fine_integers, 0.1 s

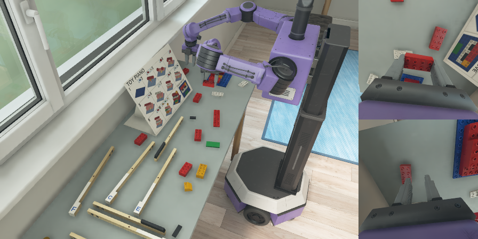R 606 -139 812, 0 0 -100, -100 -1 0, 32. L 430 21 821, 0 2 -100, 99 11 0, 62. Base. Camera 12 1337 1763, 31 -68 -66, -91 -41 -1
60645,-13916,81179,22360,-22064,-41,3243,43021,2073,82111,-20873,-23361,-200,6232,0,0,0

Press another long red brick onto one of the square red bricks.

60654,-13929,81158,22365,-22062,-46,3243,43704,-6326,82131,-21561,-22893,36,5238,-1,0,-2
